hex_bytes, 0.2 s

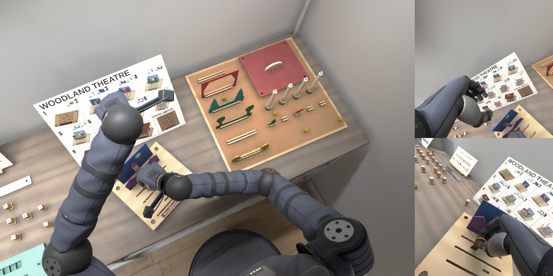R -205 1003 187, -18 98 -8, -76 -9 64, 0, tips 15 41 124, 24 54 125, 6 53 126, -10 42 57, -22 41 51. L -201 698 300, 0 100 0, 56 0 -83, 30, tips 15 -24 124, 21 -69 126, 4 -69 125, -12 -70 122, -27 -72 109. Base. Camera 1083, 0 94 33, 100 0 0

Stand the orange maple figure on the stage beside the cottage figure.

7FB802813800800800FFF800800800800800800800800800800800800800800800800800800800800800B20800800800800800800800800800800800800800800800800800800
